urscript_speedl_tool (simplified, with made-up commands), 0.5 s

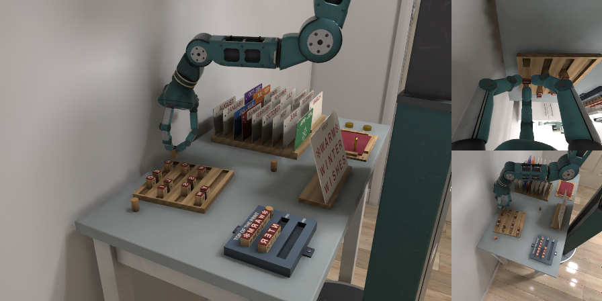R -136 406 896, -15 91 -38, 65 -20 -74, 16, tips 0 -17 152, 15 8 151, -13 7 151. Base. Camera 472, -1 43 90, 100 1 0

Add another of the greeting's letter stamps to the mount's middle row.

speedl(in_tool([0.046, 0.185, 0.001, -0.13, 0.05, -0.30]), a=5)
rq_move(233)
set_thumb([0.000, 0.000, 0.000])
set_index([0.000, 0.000, 0.000])
set_middle([0.000, 0.000, 0.000])
set_base([0.000, 0.000, 0.000])
